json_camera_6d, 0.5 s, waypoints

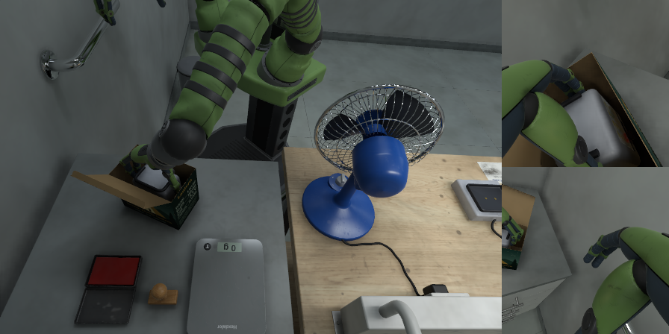R -268 -372 667, -9 61 79, -69 53 -48, 118, tips 15 -28 141, 23 110 144, 6 110 144. L -229 37 700, -9 61 79, 91 37 -18, 99, tips 14 13 145, 23 -100 144, 6 -101 144. Camera 703, 9 -61 -79
{"right": {"position": [-0.268, -0.372, 0.667], "rotation": [0.714, 0.590, -0.376, -0.695, 0.532, -0.484], "gripper": 0.118, "thumb": [0.015, -0.028, 0.141], "index": [0.023, 0.110, 0.144], "middle": [0.006, 0.110, 0.144]}, "left": {"position": [-0.229, 0.037, 0.700], "rotation": [0.401, -0.702, 0.588, 0.912, 0.367, -0.184], "gripper": 0.099, "thumb": [0.014, 0.013, 0.145], "index": [0.023, -0.100, 0.144], "middle": [0.006, -0.101, 0.144]}}

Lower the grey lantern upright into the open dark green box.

{"right": {"position": [-0.268, -0.372, 0.668], "rotation": [0.713, 0.591, -0.377, -0.695, 0.531, -0.484], "gripper": 0.118, "thumb": [0.015, -0.028, 0.141], "index": [0.023, 0.110, 0.144], "middle": [0.006, 0.110, 0.144]}, "left": {"position": [-0.231, 0.042, 0.705], "rotation": [0.390, -0.708, 0.590, 0.917, 0.358, -0.176], "gripper": 0.089, "thumb": [0.014, 0.016, 0.145], "index": [0.023, -0.099, 0.144], "middle": [0.006, -0.100, 0.144]}}
